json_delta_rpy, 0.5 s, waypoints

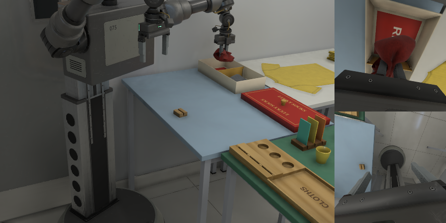R 314 -36 380, 0 0 -100, 0 -100 0, 110. L 78 836 125, 0 -1 -100, 44 90 -1, 16. Base. Camera 1227 -1082 822, -57 70 -43, 77 64 3

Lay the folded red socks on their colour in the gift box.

{"right": {"position": {"x": 0.4, "y": -0.5, "z": 0.1}}, "left": {"position": {"x": -23.2, "y": 24.9, "z": -10.0}, "rotation": {"roll": 0.4, "pitch": -0.1, "yaw": 0.9}, "grip": 0.08}}
